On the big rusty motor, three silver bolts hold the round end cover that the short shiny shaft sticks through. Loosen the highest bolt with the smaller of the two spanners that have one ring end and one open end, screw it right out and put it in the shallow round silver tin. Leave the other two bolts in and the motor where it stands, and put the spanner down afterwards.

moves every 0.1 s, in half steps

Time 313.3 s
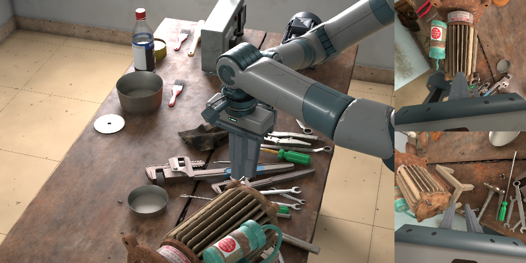C538 R525764538485579440523561575029e585734642 L516727498500600500418500557000e585662447

R499466483488460527500
R500466480488460527500
R501466478488460527500
R503466477488460527500
R502464475488462527500
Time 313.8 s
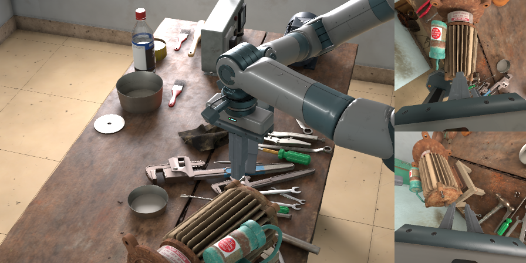C538 R525758534488571431492569572029e583730646 L516727498500600500418500557000e585662447

R504464474489462529500
R504464474489462529500
R505464476489460529500
R505466476490462526500
R501472478490468522500
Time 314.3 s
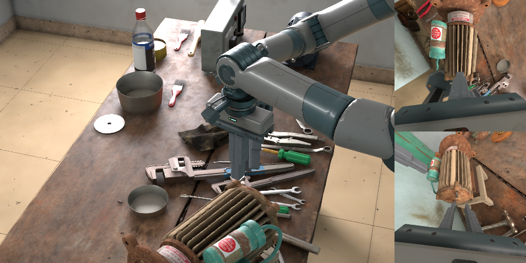C538 R525750529496563422456569558029e580727646 L516727498500600500418500557000e585662447

R499478477492476517500
R495488478496484511500
R493494479
hold
R499498492
